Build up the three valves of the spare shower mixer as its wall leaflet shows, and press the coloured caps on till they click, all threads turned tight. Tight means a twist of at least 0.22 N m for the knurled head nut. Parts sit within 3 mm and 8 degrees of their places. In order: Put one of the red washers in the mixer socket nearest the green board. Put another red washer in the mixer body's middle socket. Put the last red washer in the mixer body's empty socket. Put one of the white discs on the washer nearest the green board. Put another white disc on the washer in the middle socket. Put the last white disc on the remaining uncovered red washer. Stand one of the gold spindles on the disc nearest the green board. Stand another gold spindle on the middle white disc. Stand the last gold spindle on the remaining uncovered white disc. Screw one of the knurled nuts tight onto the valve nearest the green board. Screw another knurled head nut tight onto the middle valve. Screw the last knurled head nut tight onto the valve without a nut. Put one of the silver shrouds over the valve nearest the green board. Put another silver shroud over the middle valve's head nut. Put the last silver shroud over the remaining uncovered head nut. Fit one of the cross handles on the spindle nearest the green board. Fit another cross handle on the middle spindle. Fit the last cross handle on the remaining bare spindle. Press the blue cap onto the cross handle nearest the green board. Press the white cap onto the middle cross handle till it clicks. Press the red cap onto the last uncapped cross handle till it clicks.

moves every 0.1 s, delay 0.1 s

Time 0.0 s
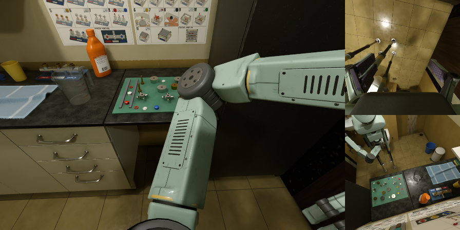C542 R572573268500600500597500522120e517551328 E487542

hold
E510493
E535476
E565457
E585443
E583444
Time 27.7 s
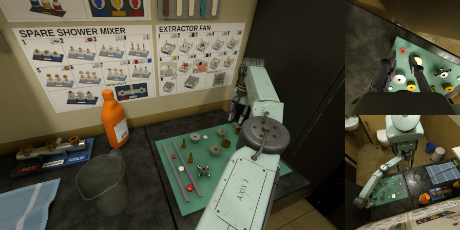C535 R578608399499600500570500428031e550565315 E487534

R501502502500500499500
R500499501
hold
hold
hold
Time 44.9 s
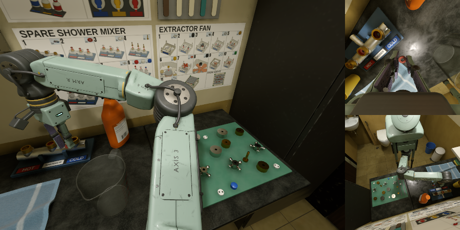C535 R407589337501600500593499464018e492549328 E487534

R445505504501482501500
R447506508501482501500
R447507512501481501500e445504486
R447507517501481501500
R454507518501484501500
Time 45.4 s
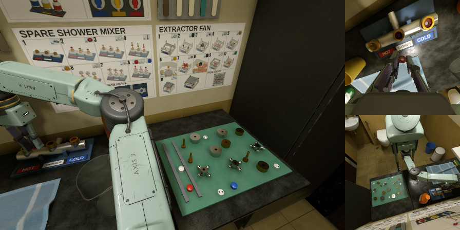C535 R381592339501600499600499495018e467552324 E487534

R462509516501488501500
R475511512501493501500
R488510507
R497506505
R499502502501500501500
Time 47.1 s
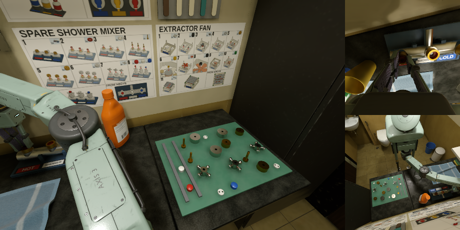C535 R363600347500600500599500513018e446558316 E487534

R500500500500500500510
R500500500500500500509
hold
hold
hold
hold
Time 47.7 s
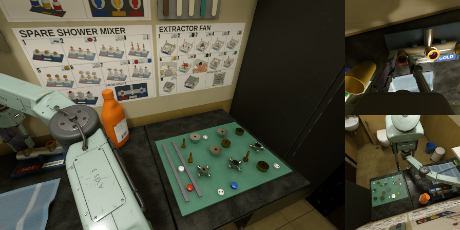C535 R363600347500600500599500513028e446558316 E487534

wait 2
R501495500
R505488500
R519482499
R534481499500502500503
R546486499499505500500
R552492498499507500500
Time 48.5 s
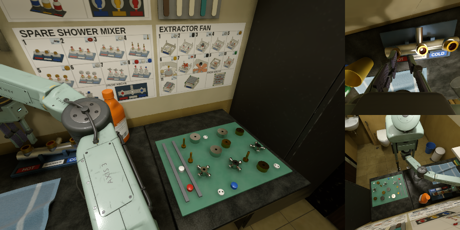C535 R371593347500600501599500512028e455554320 E487534

R554497498499507499500
R555499498499508499500
R555500498499508500500
R555500499499508500500
R556499500499508499500
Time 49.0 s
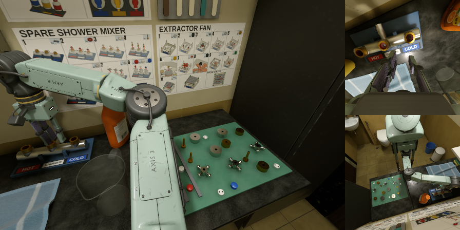C535 R403591346499600501600501497031e493550329 E487534

R556499500499508499500
R556498501499507499500
R557498501499506499500
R555497502499506499500
R555497503499506499500e547498484
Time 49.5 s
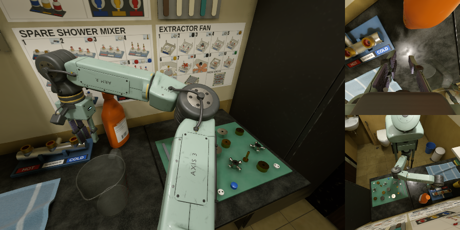C535 R432590346499600501599501485031e521550325 E487534

R555496503499506499500
R555495503500506500500
R556496503500506500500
R556498503499505499500
R556499502499505499500
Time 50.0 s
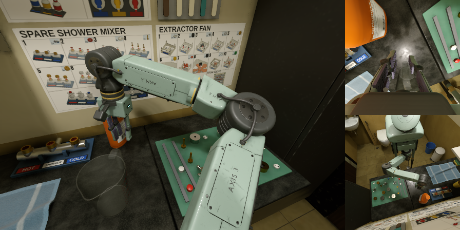C535 R462589348499600501596501474031e545552313 E487534

R556500500499506499500
R556501499500506499500e536506469
R555503499500506499500e533494461
R555503498500506500500e530493459
R555503497499506500500e527502464
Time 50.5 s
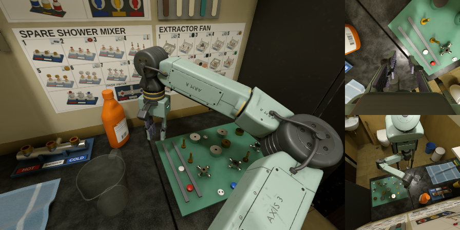C535 R489589348500600501594500465031e561553299 E487534

R555505497499507500500
R555506497500507499500e521502464
R555506496500507499500e518494459
R555505495500507499500e515498463
R554506495500507499500e514506469
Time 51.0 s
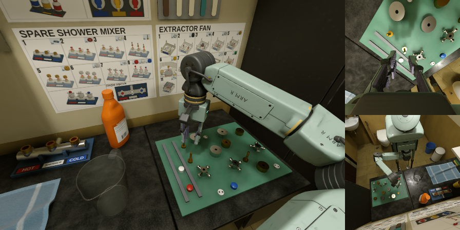C535 R521592347499600500588501452031e576554275 E487534

R555508496500507499500e513510471
R554508495500507500500e509501469
R553508494500507500500e505494469
R553507494500507499500e504497474
R555508495500507499500e505505479
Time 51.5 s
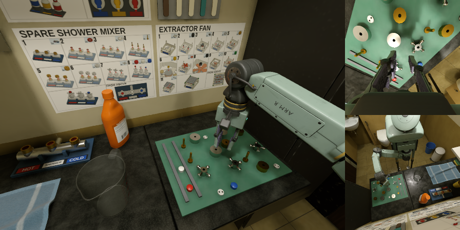C535 R550596344499600500581500441031e580555260 E487534

R555509495500507500500e505508483
R553510494500507500500
R552511494500507499500
R547511495500506499500
R540510496
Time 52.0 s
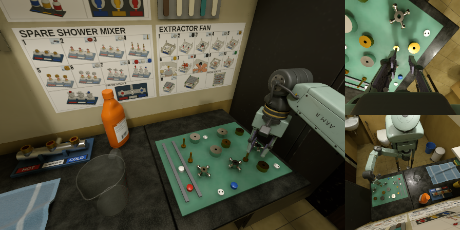C535 R576600341499600500574500432031e582559253 E487534

R534510497500502499500
R529511498
R526512498
R518513498
R508512499
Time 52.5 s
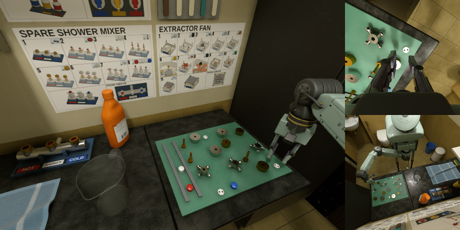C535 R596607340500600500571500429031e584564252 E487534

R503507500
hold
hold
hold
hold
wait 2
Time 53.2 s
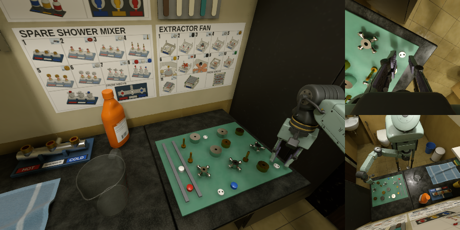C535 R597609339500600500571500429031e584565252 E487534

R500503500
R500507500
R501512500
R501515501
R501512500
R500508500
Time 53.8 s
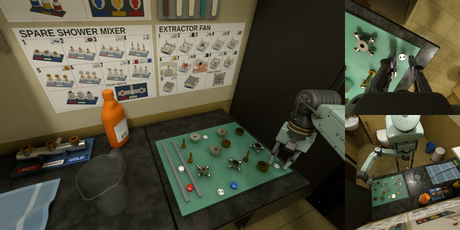C535 R597615340500600500571500430031e585568251 E487534

R500504500
R500502500
hold
R500500500500500500484
hold
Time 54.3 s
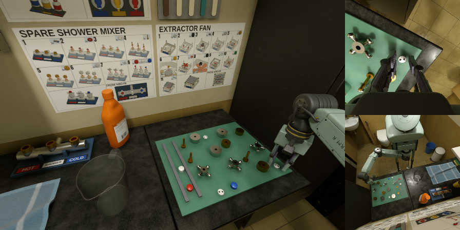C535 R597616340500600500571500430030e585568251 E487534

hold
hold
hold
hold
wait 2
R500494500
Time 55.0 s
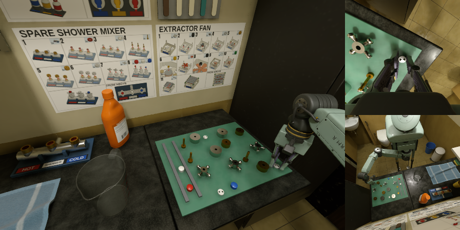C535 R597616340500600500571500430018e585568251 E487534

R497486500
R488476502
R478469503500499500500
R466469504500495500500
R456473506500490500500
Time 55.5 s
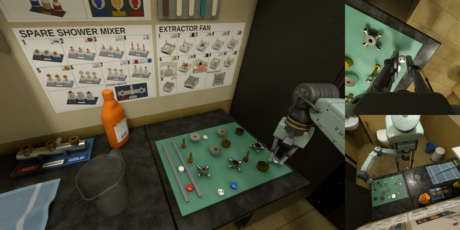C535 R591605340500600500572500431018e583562252 E487534

R450480507500487501500
R447484507500485501500
R446488506499485501500
R446490507499485501500
R445491507500485500500
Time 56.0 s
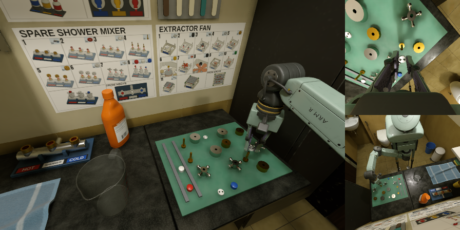C535 R566596343500600500586500448018e581558257 E487534

R446491507500485500500
R446491506500485501500e492491523
R446490506500485501500e490490525
R446490506500485501500e489491527
R446491505500485501500e487492529
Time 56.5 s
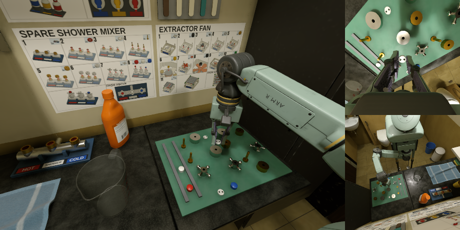C535 R534591347501600500597499477018e576552272 E487534

R447491504500486501500e485491529
R447490504500486501500
R446490504500489500500
R446490503500493500500
R447490501500495501500
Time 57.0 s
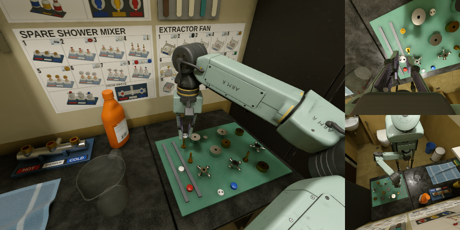C535 R504586349501600500600499501018e565546289 E487534

R447489501500495501500e472486526
R446489500500495501500e469485526
R447489498500495500500e469495530
R447489497501494500500e467502534
R446492498500494501500
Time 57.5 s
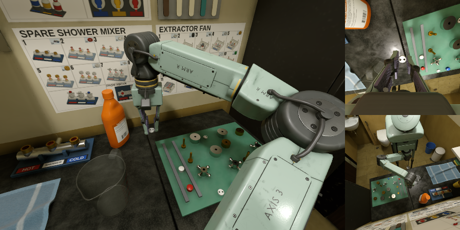C535 R475579348500600500599500510018e548542305 E487534

R445495499500495501500
R445498500500495500500
R446501502e457502525
R445506505501498501500e455511527
R447511507
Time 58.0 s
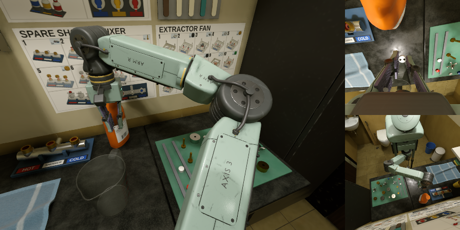C535 R446578348501600499598499518018e524542320 E487534

R448515509
R449519511
R451522512
R453524513
R457522513
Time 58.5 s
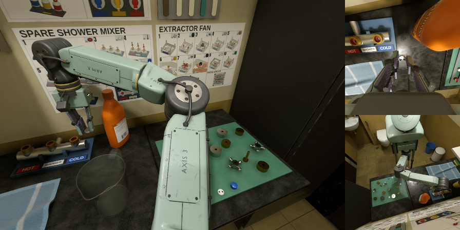C535 R418587353501600499598499519018e499547327 E487534

R464520510
R472518508
R482515506
R491512504
R497507502
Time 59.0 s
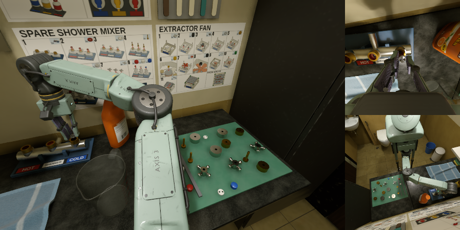C535 R402596357500600500598500519018e486552329 E487534

R499503501
hold
hold
hold
R501502501500501500500
R500505501
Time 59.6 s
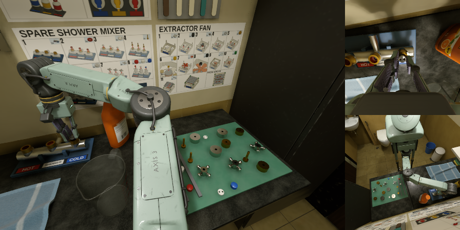C535 R402598358500600500598500518018e486552329 E487534

R500505500500501500500
R500504500
R500502500
hold
hold
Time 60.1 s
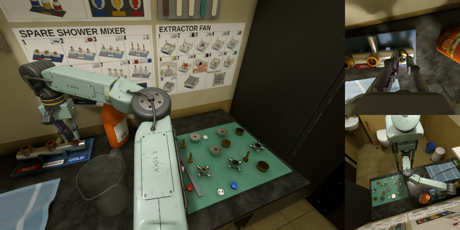C535 R402600358500600500598500517018e487553329 E487534

R500500500500500500510
R500500500500500500509
hold
hold
hold
hold
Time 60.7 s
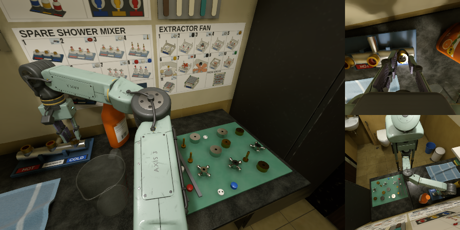C535 R402600358500600500598500517028e487553329 E487534

R500494500
R501486500
R505472498
R512462496
R523458493500501500500
R535463489499502500504
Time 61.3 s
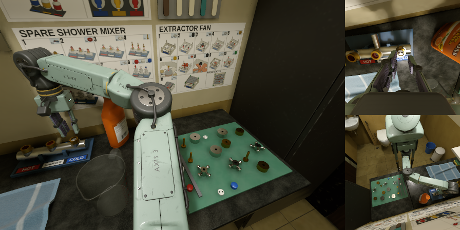C535 R405587357500600500598500517028e490546327 E487534

R544473486499503500500
R549483484500503499500
R551491483500503499500
R552495483499503499500e552494486
R553498483499504499500e552496484
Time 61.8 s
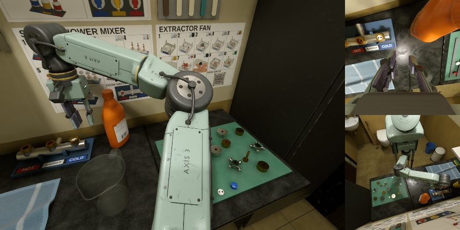C535 R427576350499600501599500513032e510541323 E487534

R553498483499504499500e551500482
R554498483499503500500e550503479
R555499483499503500500
R554500482
R553502482498502499500
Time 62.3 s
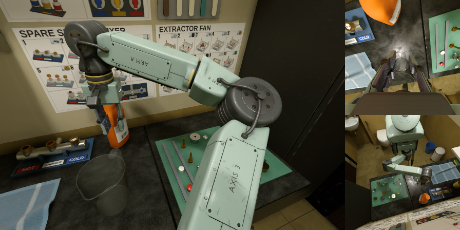C535 R456575341499600501600501506032e538541312 E487534

R553507483498502499500
R553512483499503499500
R551517483e542517464
R550520484499503499500e539507454
R550522484499504499500e536507450
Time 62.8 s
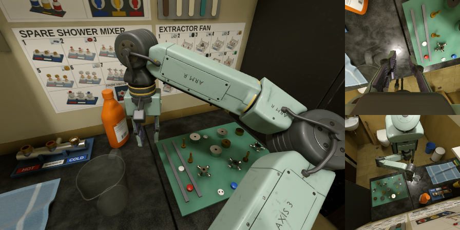C535 R487580331500600501600500502032e566550291 E487534

R549522484499503500500e531505446
R548524484499503500500e528512447
R548524484500503499500e523512447
R547525485500503499500e519511446
R546525485500504500500e512506445
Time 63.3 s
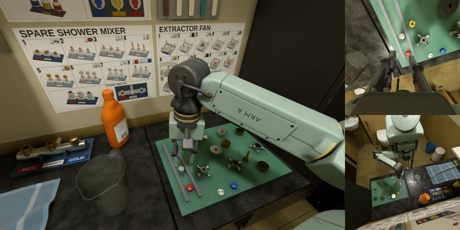C535 R513593323500600501600500496032e580556262 E487534

R545525485499504500500e508505447
R543524486e507512454
R535521488500502499500
R528519491
R518515494
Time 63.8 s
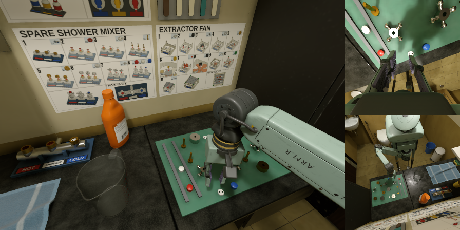C535 R533605316499600500600501491031e583561243 E487534

R510512497
R504507499
hold
hold
hold
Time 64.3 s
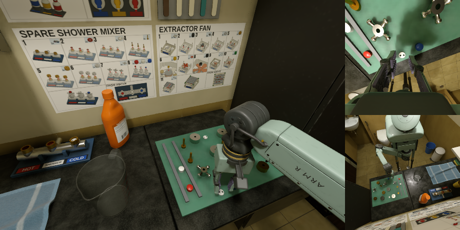C535 R539610314500600500600500490032e584566238 E487534

R500500500
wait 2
R500503500
R500506500
R500511500
R500514500
R500512500
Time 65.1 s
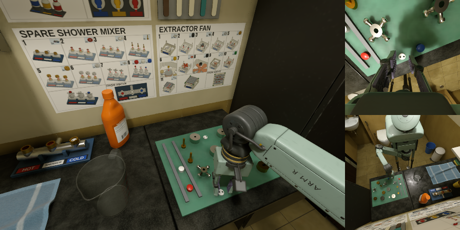C535 R539614314500600500600500490032e585568238 E487534

R500508500
R500504500
R500502500
hold
hold
R500500500500500501483
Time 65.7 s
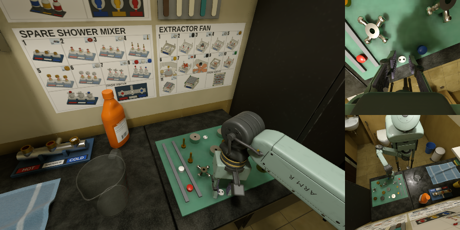C535 R539617314500600500600500490031e585569238 E487534

hold
R500500500500500500500
hold
hold
hold
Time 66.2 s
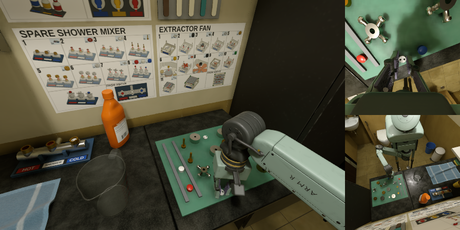C535 R539617314500600500600500490018e585569238 E487534

hold
hold
R499493500
R498485501
R491474503
R482466506e496475516
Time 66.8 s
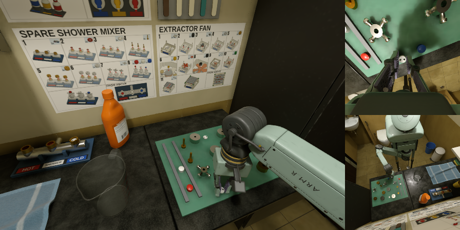C535 R537610315500600500600500491018e584566240 E487534

R472464509500497500500e493471526
R463466512500495500500e492473535
R455470514500494500500e489473542
R452475515500493501500e485473543
R451479515500493501500e483478545
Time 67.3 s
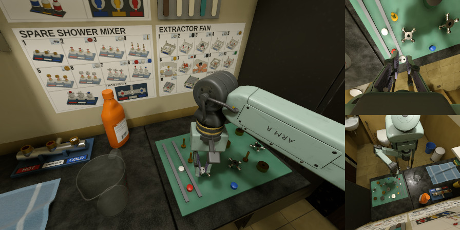C535 R516593321501600500600499499018e579550258 E487534

R451481516500493501500e483491554
R451482516500493501500e479492554
R450482516500493501500e474488550
R449481515500495500500e469492552
R449482515501497500500e466492548
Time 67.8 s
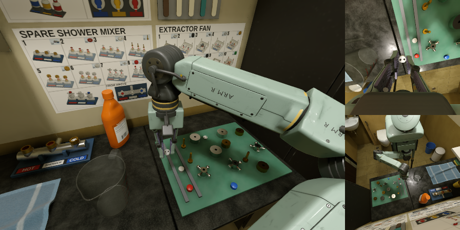C535 R492584329500600499599500511018e569545281 E487534

R448483516501498501500e462485540
R448483515e460488538
R449486514e458496540
R448491514500499500500
R447497513e454499533
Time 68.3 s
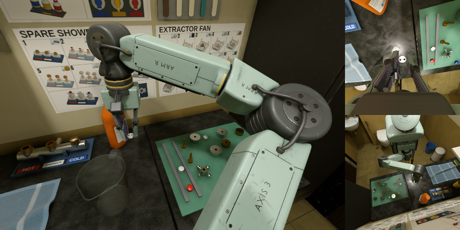C535 R464575336500600499599500513018e548540304 E487534

R446502512e454508533
R445507512
R447511512
R446513512
R446514511
